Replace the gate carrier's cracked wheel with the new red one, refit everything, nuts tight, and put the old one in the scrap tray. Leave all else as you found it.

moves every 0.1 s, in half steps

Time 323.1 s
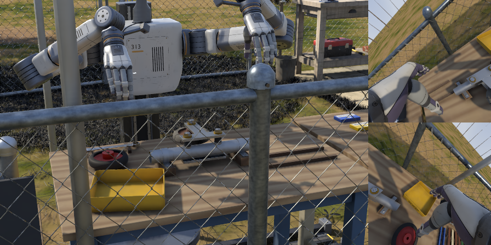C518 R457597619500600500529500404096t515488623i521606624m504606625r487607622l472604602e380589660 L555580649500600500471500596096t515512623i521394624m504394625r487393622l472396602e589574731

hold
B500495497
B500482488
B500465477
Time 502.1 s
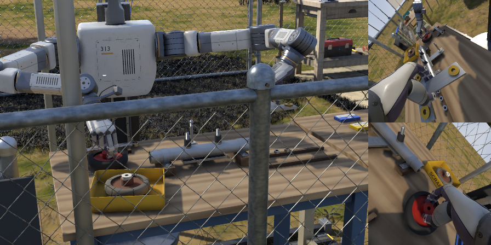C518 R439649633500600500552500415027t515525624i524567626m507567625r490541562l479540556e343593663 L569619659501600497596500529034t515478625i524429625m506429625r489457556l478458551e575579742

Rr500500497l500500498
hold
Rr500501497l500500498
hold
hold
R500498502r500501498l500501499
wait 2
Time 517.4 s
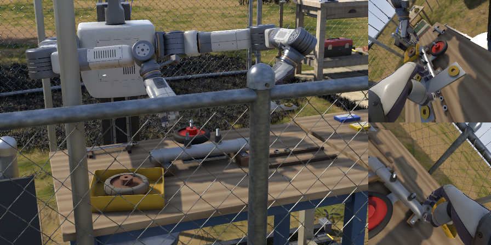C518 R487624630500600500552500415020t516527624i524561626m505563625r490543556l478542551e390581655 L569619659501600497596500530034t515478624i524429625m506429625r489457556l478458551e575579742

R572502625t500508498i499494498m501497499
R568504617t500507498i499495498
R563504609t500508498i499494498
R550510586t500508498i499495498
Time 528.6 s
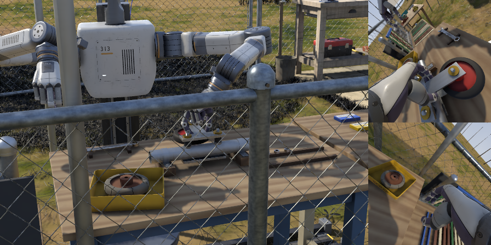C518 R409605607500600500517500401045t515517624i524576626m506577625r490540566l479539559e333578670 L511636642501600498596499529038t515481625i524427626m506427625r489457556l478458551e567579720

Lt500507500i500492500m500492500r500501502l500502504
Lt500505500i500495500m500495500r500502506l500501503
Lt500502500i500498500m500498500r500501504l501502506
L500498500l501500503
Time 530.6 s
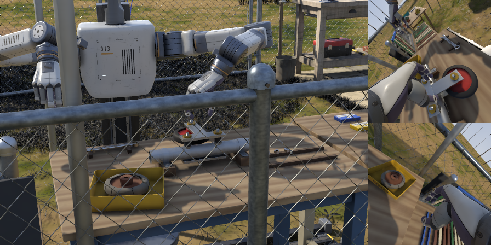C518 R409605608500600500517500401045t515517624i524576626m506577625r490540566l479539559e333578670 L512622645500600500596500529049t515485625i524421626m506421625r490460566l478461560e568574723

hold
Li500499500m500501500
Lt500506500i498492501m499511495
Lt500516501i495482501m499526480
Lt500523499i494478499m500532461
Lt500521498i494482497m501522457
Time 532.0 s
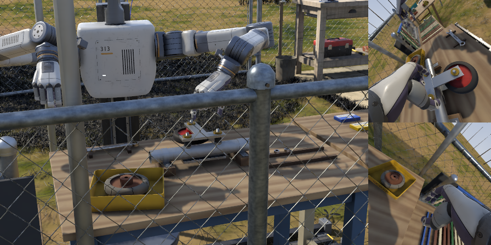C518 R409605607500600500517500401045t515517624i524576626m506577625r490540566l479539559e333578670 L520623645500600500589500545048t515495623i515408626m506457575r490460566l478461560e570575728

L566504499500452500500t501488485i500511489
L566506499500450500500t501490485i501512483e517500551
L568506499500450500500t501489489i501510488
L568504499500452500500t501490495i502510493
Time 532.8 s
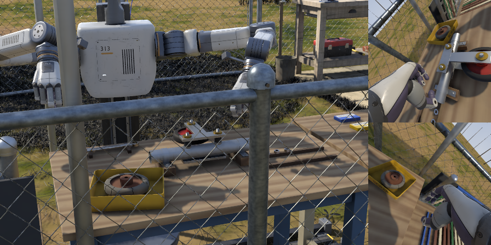C518 R409605608500600500517500401045t515517624i524576626m506577625r490540566l479539559e333578670 L544625644500600500546500589018t516477606i517431608m506457575r490460566l478461560e575577744

L568530503500442500500t500499500
L580550502500426500500t501496500
L586570506500416500500t501495500i500501500e503508522
L584584508500412500500t501497499i501504498m500500499l501500499e503510514
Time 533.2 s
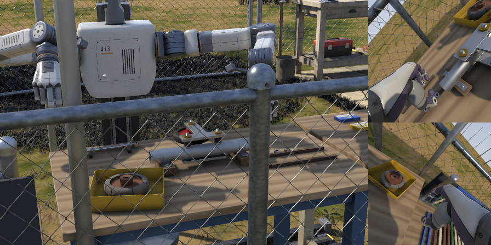C518 R409605608500600500517500401045t515517624i524576626m506577625r490540566l479539559e333578670 L558634644499600501503499600014t517474607i517433608m506457575r490460566l478461560e576580749

L562582505500430498500t500498500i500501500l501500500e500508498
L536572504500458498500t500498499i501504499r500500499l501500499
L514552501t500500501i500498501r500500501l500500501
L502524500m500500501
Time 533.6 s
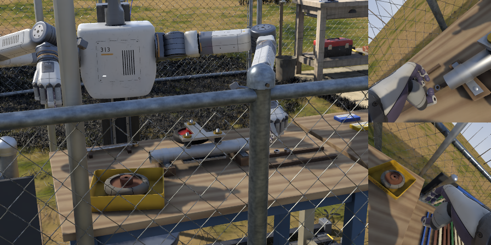C518 R409605607500600500517500401045t515517624i524576626m506577625r490540566l479539559e333578670 L567648645500600500471500596010t517472606i518435608m506457574r490460566l479461560e576582749

L500508500t500501500r500500501
hold
Ll500500499
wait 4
L498522500500484500500
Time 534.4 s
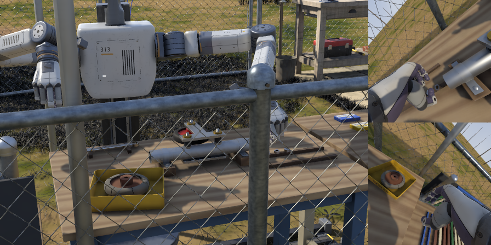C518 R409605608500600500517500401045t515517624i524576626m506577625r490540566l479539559e333578670 L567648645500600500471500596012t517472606i518434608m506457575r490460566l478461559e576582748

L498542500500472500500
L498552500500474500500
L500546500500486500500
L500536500
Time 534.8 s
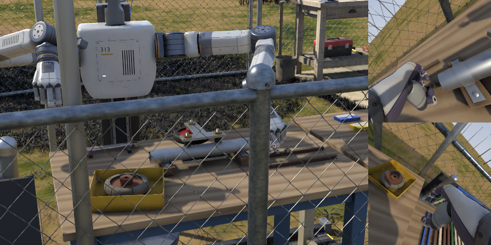C518 R409605607500600500517500401045t515517624i524576626m506577625r490540566l479539559e333578670 L567655645500600500458500591012t517472606i518434608m506457575r490460566l478461559e576583745

L500528502
L500516500
hold
hold
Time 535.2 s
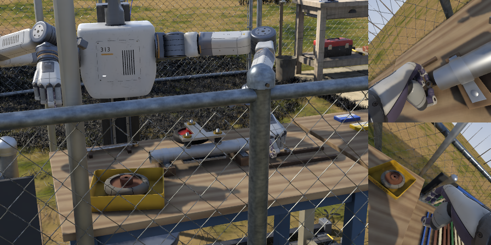C518 R409605608500600500517500401045t515517624i524576626m506577625r490540566l479539559e333578670 L567660645500600500457500590012t517472606i518434608m506457575r490460566l478461559e576584744

L500498500
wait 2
Lt500495501i500505500
hold
Lt500496500i500505500
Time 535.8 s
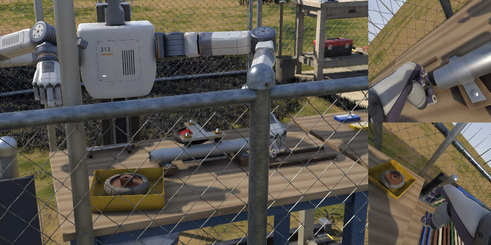C518 R409605608500600500517500401045t515517624i524576626m506577625r490540566l479539559e333578670 L567660645500600500457500590009t517470606i518436608m506457575r490460566l478461559e576584744

Lt500498500i500505500
Lt500502499i500502499
Lt500498498i501505497m500500498r500500498l501499499
Lt501493496i502508495m500500497r500500497l501499497
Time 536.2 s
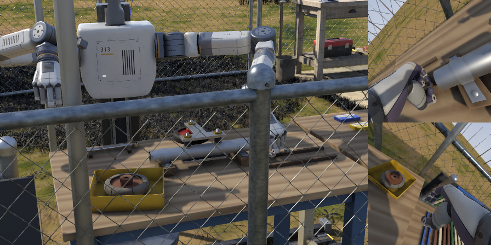C518 R409605608500600500517500401045t515517624i524576626m506577625r490540566l479539559e333578670 L567660645500600500457500590006t517469606i518439608m506457574r490460566l478461559e576584744

Lt501491496m500500497
Lt501490496i501510496m500500497r500500497l501500497
Li501510496m500500497r500500497l501499498
Lm500500497l501499498
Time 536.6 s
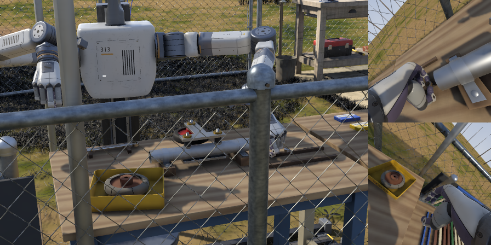C518 R409605607500600500517500401045t515517624i524576626m506577625r490540566l479539559e333578670 L567660645500600500457500590003t517467605i518440608m506457570r490460562l479460556e576584744

Lm500500497r500500497l500500498
Li502510495m500500497l500500498
hold
L500494500m500500497r500499497l500499498
L500482500
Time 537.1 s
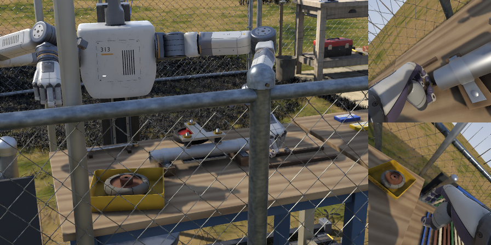C518 R409605607500600500517500401045t515517624i524576626m506577625r490540566l479539559e333578670 L567660645500600500457500590003t517467606i518440608m506457566r490460559l479460553e576584744

L498460500
L496438500500498500500m500499498r500499499l500499499
L490412498500494500500e501478512
L484386497500492500500e498470504
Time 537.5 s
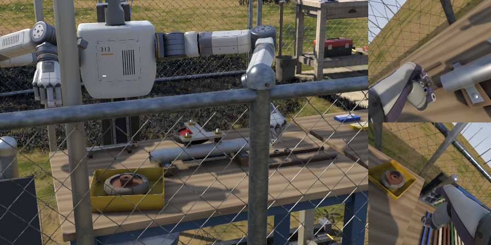C518 R409605608500600500517500401045t515517624i524576626m506577625r490540566l479539559e333578670 L566649645500600500456500590003t517467606i518440608m506456563r490459557l478458551e576582746

L468382496500472500500m500499499r500499499e495470486
L444404497502436500500e487470447
L422432494502404500500e471462397
L405454491500384500500e449448360
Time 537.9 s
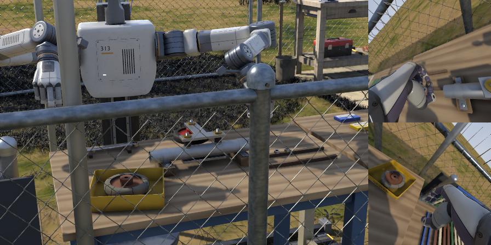C518 R409605608500600500517500401045t515517624i524576626m506577625r490540566l479539559e333577670 L557630645499600500427499568004t517467606i518440608m506455562r490458556l478458551e574576738

L399470485500378500500e426442343
L397482477502376498500e402442337
L396490471504376500500e378436342
L398496469504380500500e365438362
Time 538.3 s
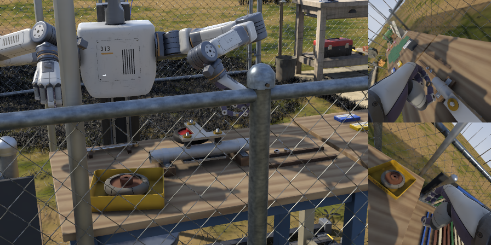C518 R409605608500600500517500401045t515517624i524576626m506577625r490540566l479539559e333578670 L538625641499600500400499495004t517467606i518440608m506455562r490458556l478458551e557564709

L417504472502402498500e383456400
L445518481500434498500e421486436
L474524491500466500500e464508468
hold
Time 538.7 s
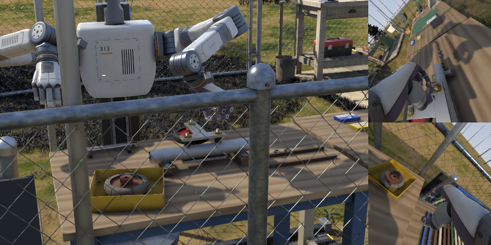C518 R409606607500600500517500401045t515517624i524576626m506577625r490540566l479539559e333578670 L526627637500600500414500450004t517467606i518440608m506455562r490458556l478458551e540560695

L500506500t501492497i502510494r499499500
hold
hold
hold
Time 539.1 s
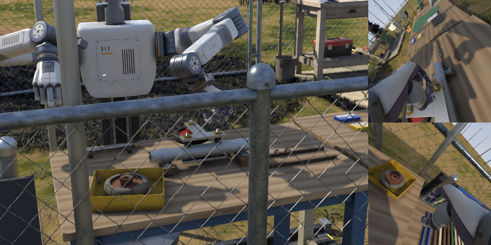C518 R409605608500600500517500401045t515517624i524576626m506577625r490540566l479539559e333578670 L526628637500600500415500447004t518467606i518441607m506455562r490457556l478458551e540560694

hold
hold
L500512500
L500524500
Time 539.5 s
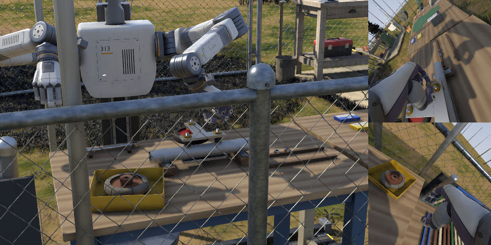C518 R409605608500600500517500401045t515517624i524576626m506577625r490540566l479539559e333578670 L526629637500600500415500448004t518467606i518441607m506455562r490457556l478458551e540561694

L500532500
L500528500
L500520500
L500514500
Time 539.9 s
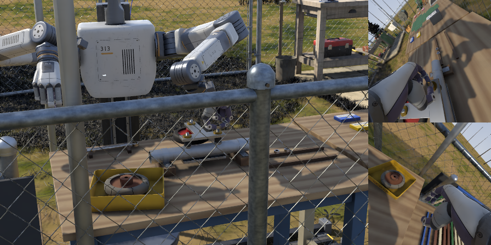C518 R409605607500600500517500401045t515517624i524576626m506577625r490540566l479539559e333578670 L526634637500600500415500447004t518467606i518441607m506455562r490457556l478458551e540563693

L500510500
L500510500
hold
L500504500
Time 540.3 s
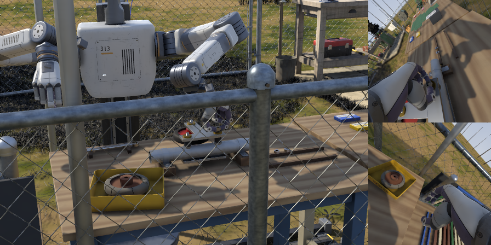C518 R409605608500600500517500401045t515517624i524576626m506577625r490540566l479539559e333578670 L526636637500600500415500448004t518467606i518441607m506455562r490457556l478458551e540564693

hold
hold
L500502500500508500500
L500502500500518500500
L502502500500534500500
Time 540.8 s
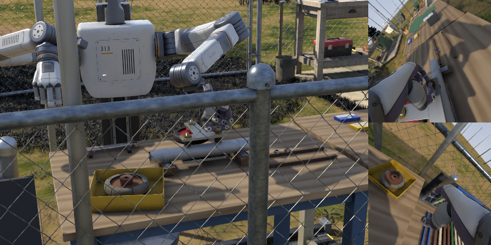C518 R409605608500600500517500401045t515517624i524576626m506577625r490540566l479539559e333578670 L526636637500600500411500454004t518467606i518441607m506455562r489457556l478458551e541564694

L502502500500552500500e517484519
L502502498500582500500
L504502498500610500500e549476554
L504504498500626500500
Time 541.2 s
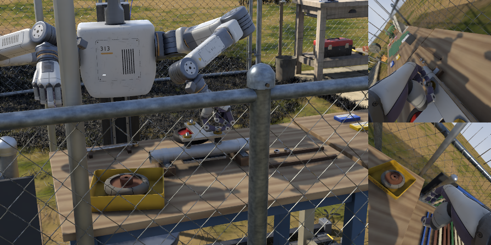C518 R409605608500600500517500401045t515517624i524576626m506577625r490540566l479539559e333578670 L526636637500600500400500510004t518467606i518441607m506455562r489457556l478458551e547560700

L502504498500628500500e580516582
L502502498500626500500
L502502496500628500500
L502502496498624500500e565528595
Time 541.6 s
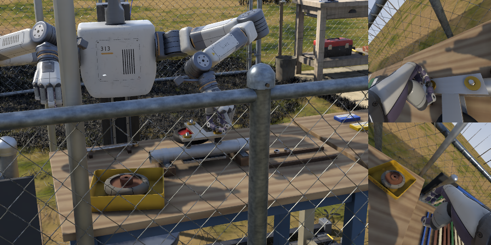C518 R409605608500600500517500401045t515517624i524576626m506577625r490540566l479539559e333578670 L526636637500600501440499580004t518467606i518441607m506455562r489457556l478458551e562564716

L500502496498622500500
L500502496498608500500
L500502498500594500500
L498502498500584500500e513514527
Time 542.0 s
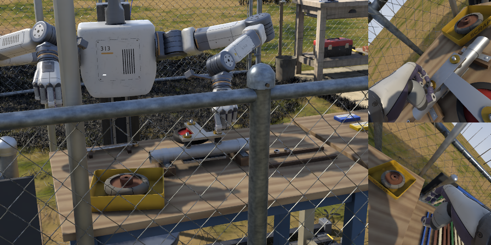C518 R409605608500600500517500401045t515517624i524576626m506577625r490540566l479539559e333578670 L526636636501600500505500600004t518467606i518441607m506455562r489457556l478458551e570569729

L498502496500580500500
L498502496500580502500e508538502
L498502498500580502500e508560492
L498502498500584500500
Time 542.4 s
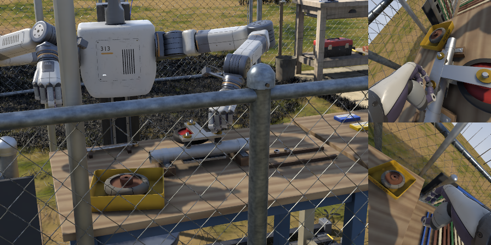C518 R409605608500600500517500401045t515517624i524576626m506577625r490540566l479539559e333578670 L526636636500600500554500584004t518467606i518441607m506455562r489457556l478458551e571575731

L498502498500590500500
L496502498500598500500
L496502500500608500500
L496502500500620500500
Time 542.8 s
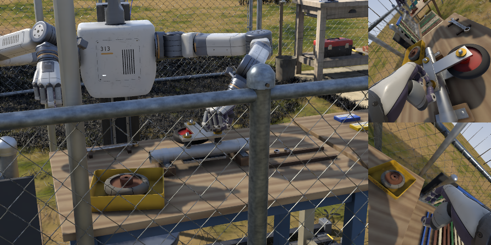C518 R409605608500600500517500401045t515517624i524576626m506577625r490540566l479539559e333578670 L526636636500600500594500533004t518467606i518441607m506455562r489457556l478458551e568582722

L496502500500628500500e437510393
L496502500500628500500
L496500502500628498500
L498502502500628498500e415498408
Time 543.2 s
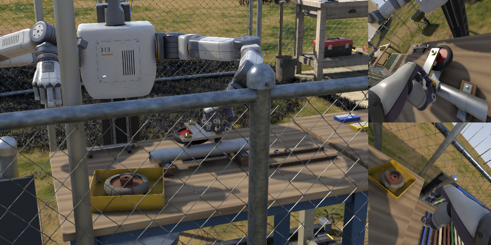C518 R409605608500600500517500401045t515517624i524576626m506577625r490540566l479539559e333578670 L525636636499600499592500460004t518467606i518441607m506455562r489457556l478458551e555584702

L498502502502626498500t501491496i501509496
L498502504502622496500e425474438
L500502504500622496500e436452455
R500500500 L500500502500624496500e445434471
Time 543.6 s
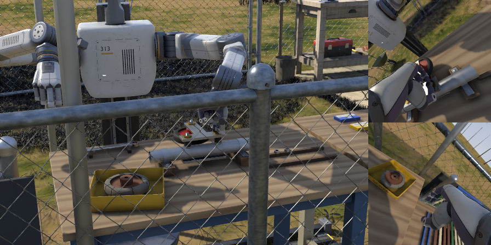C518 R409606607500600500517500401045t515517624i524576626m506577625r490540566l479539559e333578670 L525636636499600500525500403004t519467606i518441607m506455562r489457556l478458551e541580690

L502498502500598496500
L502494502500554498500
L502494500500518498500
hold
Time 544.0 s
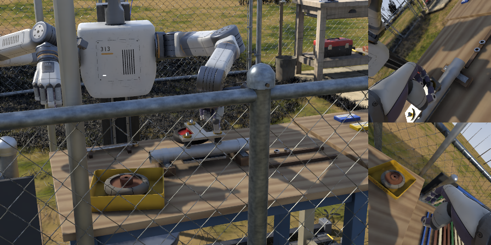C518 R409605607500600500517500401045t515517624i524576626m506577625r490540566l479539559e333578670 L525635637499600500490500400004t519467607i518441608m506455562r489457556l478458551e537574688

hold
L502496500500498498500i502509495
L502498500500494498500t500496498i501504498e498494500
L502500498500482500500t500501500i500500499e498498500
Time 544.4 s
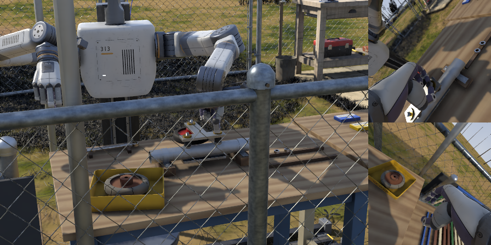C518 R409605607500600500517500401045t515517624i524576626m506577625r490540566l479539559e333578670 L525635637500600500492500400005t519467607i518441608m506455562r489457556l478458551e537574688

L502500498498442500500t500503500i499498500
L502502498498398500500t500505500i499496500e529518515
L502502498500370500500
L504502498500366502500e566506549
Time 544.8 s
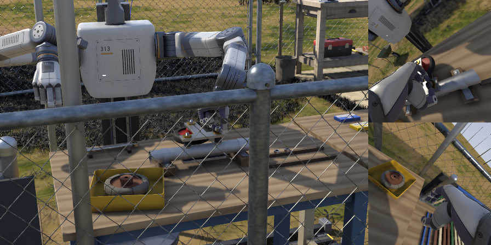C518 R409605607500600500517500401045t515517624i524576626m506577625r490540566l479539559e333578670 L525636636501600499546499411011t519472607i518436608m506455562r489457556l478458551e541576691

L504500498500366502500t500499500
L504500498500366500500i500499500m500501503r500501502l500501502
L502500500500366502500t499499500m500501507r500502503l501502503
L502500500498366502500m500501509r501503504l501503504
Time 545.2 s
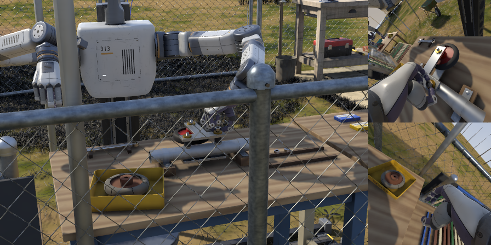C518 R409605608500600500517500401045t515517624i524576626m506577625r490540566l479539559e333578670 L526636636501600501598499479011t518471607i518435608m506456565r490458558l478459553e557576705

L502498502498368500500m500500506r501503504l501502503
L502498502498376500500m500500503r500501503l501501502e553474602
L500498502498390500500m500500502l500500502
L500500502496402502500m500500502r500500502
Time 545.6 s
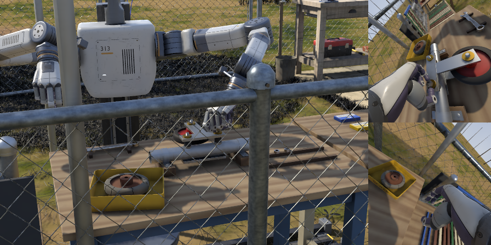C518 R409605608500600500517500401045t515517624i524576626m506577625r490540566l479539559e333578670 L526635636501600501577499564011t518471607i518435608m506456572r490460562l479461556e568572724

L500500502498414500500m500500502r500500502l500500502e508458544
L500500502498420500500m500500502r500500502
L500500502500426500500r500500502l501500502
L498500502500430502500e492468506
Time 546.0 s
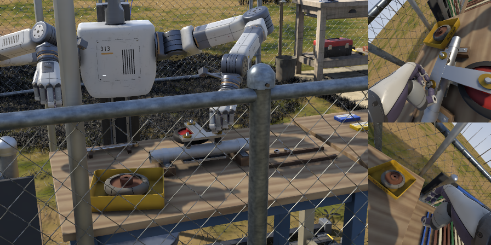C518 R409605608500600500517500401045t515517624i524576626m506577625r490540566l479539559e333578670 L527636636500600500535500594011t518471607i518435608m506457574r490461565l479461558e568564730

L500500502500430500500r500499502e498494500
L500500500500424500500l500500501e504522492
L502500500500416500500e503536480
L500500500500408500500e498544464
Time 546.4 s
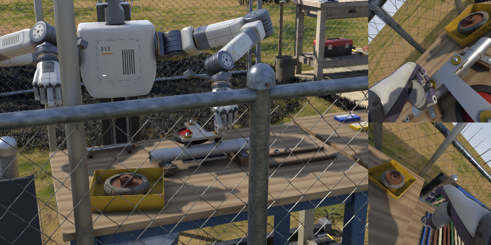C518 R409605608500600500517500401045t515517624i524576626m506577625r490540566l479539559e333578670 L527636637500600500485499599011t518471607i518435608m506457574r490460566l479461560e568566729

L500500500500394500500
L498500500500380500500
L498500500500368498500
L496500502500366498500e427486395
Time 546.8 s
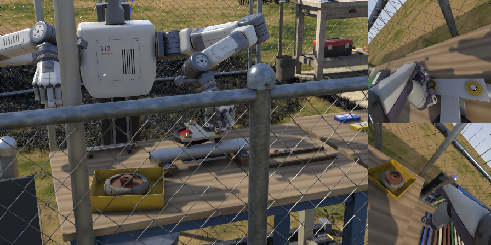C518 R409605608500600500517500401045t515517624i524576626m506577625r490540566l479539559e333578670 L527636637499600500426500567011t518471607i518435608m506457574r490460566l479461560e562568715

L496500502502366498500e419484400
L498500502502364500500e420494410
L496502500502364500500e422500422
L496502500502364500500e425498434
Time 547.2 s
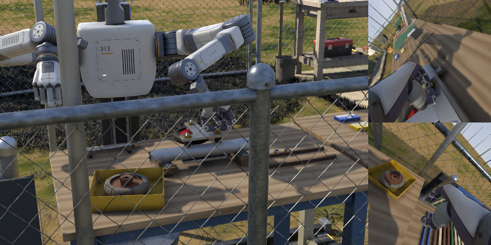C518 R409605608500600500517500401045t515517624i524576626m506577625r490540566l479539559e333578670 L526636637500600499401500485011t518472607i518435608m506457574r490460566l479461560e548567698

L496500498502400500500e442492455
L498498500502448500500
hold
hold
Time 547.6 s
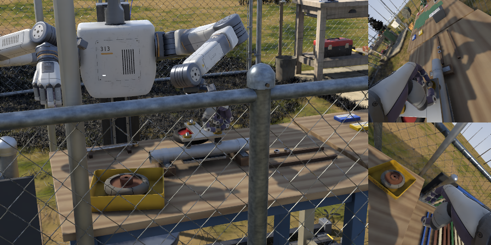C518 R409605608500600500517500401045t515517624i524576626m506577625r490540566l479539559e333578670 L526635637500600500418500443011t518472607i518435608m506457574r490460566l479461560e540566692

hold
L500502498500506500500t500495500i501505500
L500502498500512500500
Li501505500
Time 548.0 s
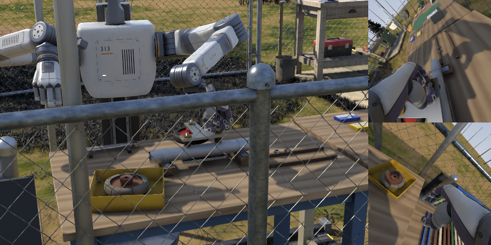C518 R409605607500600500517500401045t515517624i524576626m506577625r490540566l479539559e333578670 L526636637500600500415500447006t518468607i518438608m506457574r490460566l479461560e541566693

L502498500498508500500t500501499i500501499
L500500500500508500500t500499498i500503498m500500499r500500499l500500499
L500500500500520500500t500496497i500505497m500500497r500500497l501500497
L502500500500558500500t501494497i501506497
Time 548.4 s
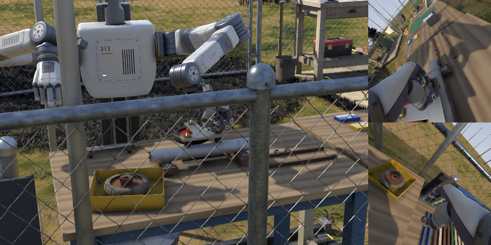C518 R409605607500600500517500401045t515517624i524576626m506577625r490540566l479539559e333578670 L526636637500600500412500452005t518468606i518440607m506456573r490460565l479461559e541565693

L504498500500600500500m500500497r500500497e542472546
L504498502500626500500t500494498i501507497m500500497r500500497l501500497
L504498500500632500500m500500497r500500497
L504500500500632502500t500493497m500500497r500500497e576498590
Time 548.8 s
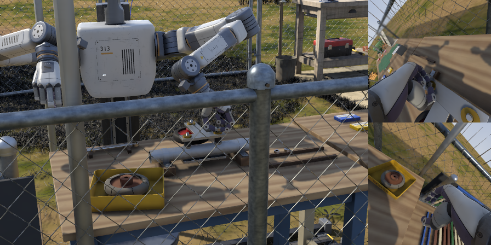C518 R409605608500600500517500401045t515517624i524576626m506577625r490540566l479539559e333578670 L526636637500600500406500534004t518468606i518441607m506456569r490460561l480461555e552561704

L502500498500634502500m500500497r500500497l500500498e583522600
L502500498498632500500
L502500498498628500500m500500497r500499497l500499498
L502500498498616500500
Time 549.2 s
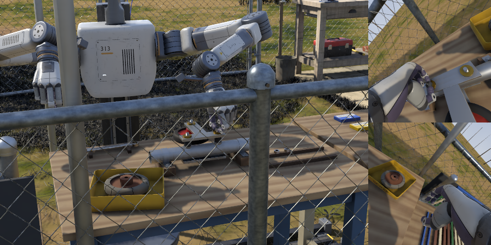C518 R409605608500600500517500401045t515517624i524576626m506577625r490540566l479539559e333578670 L526636637501600500465500594004t518467606i518440608m507456565r491460558l479461553e566567722

L502500498500602502500
L502500498500592502500m500499498r499499499l500499499
L502500498500584502500
L502500498498582502500
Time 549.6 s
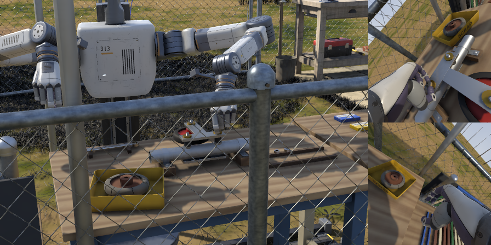C518 R409605607500600500517500401045t515517624i524576626m506577625r490540566l479539559e333578670 L526636636501600500525499597004t518467606i518440608m507455563r490459557l479459551e571571731

L502500496500580502500i501507497r500499499l500499499e506540498
L502500496500584502500e503558486
L500500498502588502500
L500500498502594502500
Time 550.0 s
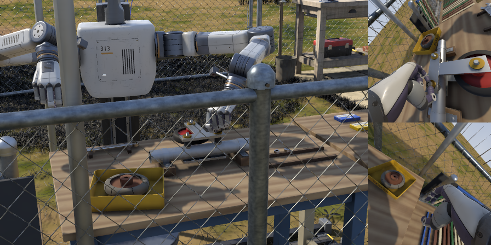C518 R409605608500600500517500401045t515517624i524576626m506577625r490540566l479539559e333578670 L526636636501600500567499574004t518467606i518440608m507455563r490458556l478459551e571580729

L500500498502606502500
L498500498502622502500e456520410
L498500498502632502500
L498500498502634502500e422506384
